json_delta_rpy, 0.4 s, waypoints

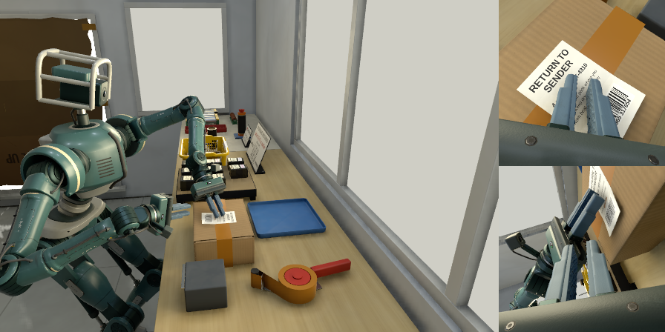R 460 -172 178, 46 85 -26, -12 -23 -97, 12. L 539 -77 120, 53 -52 -67, -71 -70 -2, 12. Base. Camera 836 -1057 690, -18 91 -36, 98 19 -1

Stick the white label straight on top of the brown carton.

{"right": {"position": {"x": -13.5, "y": -22.7, "z": 52.7}, "rotation": {"roll": -0.1, "pitch": 0.2, "yaw": 0.1}, "grip": 0.12}, "left": {"position": {"x": -1.5, "y": 0.2, "z": -6.0}, "rotation": {"roll": 0.9, "pitch": 0.7, "yaw": -0.2}}, "base": {"forward": -0.4, "left": 0.4, "turn_left": 0.0}}
